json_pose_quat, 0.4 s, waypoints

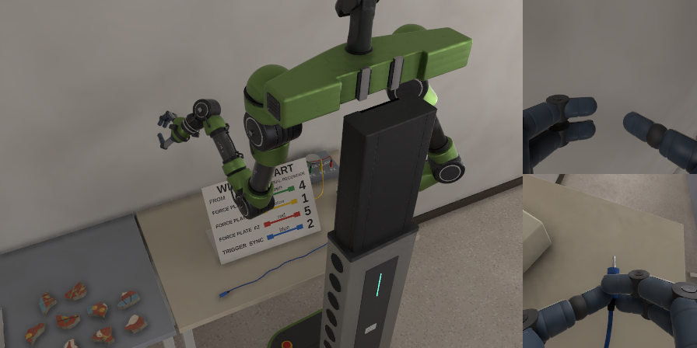R 184 -242 62, -10 -65 -76, -95 -17 27, 0, tips 0 -7 128, 12 2 128, -12 12 132. L 622 388 432, 83 43 -35, -55 55 -63, 22, tips 0 20 129, 12 -19 131, -12 -19 130. Base. Camera -890 757 1487, 68 -35 -65, -48 -88 -3
{"right": {"position": [0.184, -0.242, 0.062], "rotation": [0.308, 0.747, -0.565, 0.165], "gripper": 0.000, "thumb": [0.000, -0.007, 0.128], "index": [0.012, 0.002, 0.128], "middle": [-0.012, 0.012, 0.132]}, "left": {"position": [0.622, 0.388, 0.432], "rotation": [0.565, -0.469, 0.675, -0.076], "gripper": 0.022, "thumb": [0.000, 0.020, 0.129], "index": [0.012, -0.019, 0.131], "middle": [-0.012, -0.019, 0.130]}, "base": [0.000, 0.000, 0.000]}

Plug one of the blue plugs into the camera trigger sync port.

{"right": {"position": [0.198, -0.257, 0.093], "rotation": [0.167, 0.628, -0.740, 0.174], "thumb": [0.000, -0.001, 0.126], "index": [0.012, 0.000, 0.127], "middle": [-0.012, -0.002, 0.123]}, "left": {"position": [0.622, 0.387, 0.432], "rotation": [0.564, -0.470, 0.675, -0.076], "thumb": [0.000, 0.021, 0.130], "middle": [-0.012, -0.020, 0.130]}}
